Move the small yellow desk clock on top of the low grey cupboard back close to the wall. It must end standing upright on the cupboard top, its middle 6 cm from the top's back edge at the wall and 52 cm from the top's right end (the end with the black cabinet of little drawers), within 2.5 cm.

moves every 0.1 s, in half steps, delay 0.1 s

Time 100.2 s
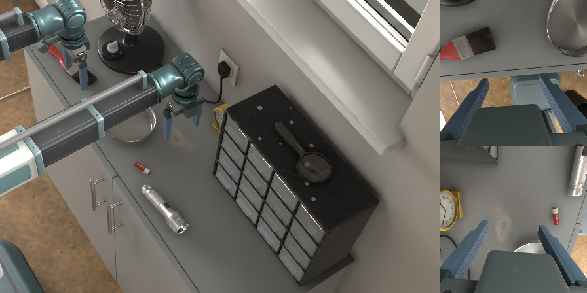C555 R516872519500600500418500443080e496809504 L442872560500600500558500418080e421809545

done
